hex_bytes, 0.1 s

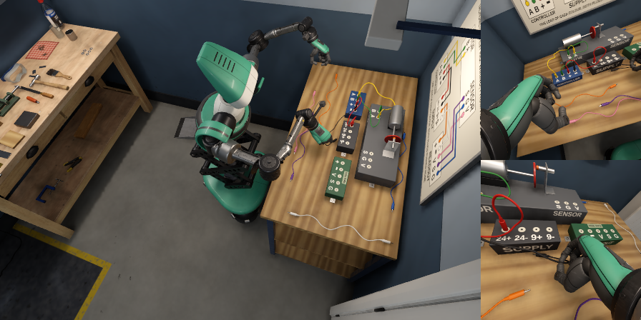R 301 1286 839, 24 94 25, 62 5 -78, 0, tips 18 38 106, 19 52 108, 7 45 63, -10 43 56, -22 42 51. L 293 1119 1194, -11 94 -32, -96 -3 27, 9, tips 17 -30 106, 18 -64 108, 6 -44 74, -10 -40 66, -22 -39 59. Base. Camera 1347, -10 86 50, 99 11 0

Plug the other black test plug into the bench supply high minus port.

8007CA7D0800800800FED800800800800800800800800800800800800800800800800800800800800800E88800800800800800800800800800800800800800800800800800800
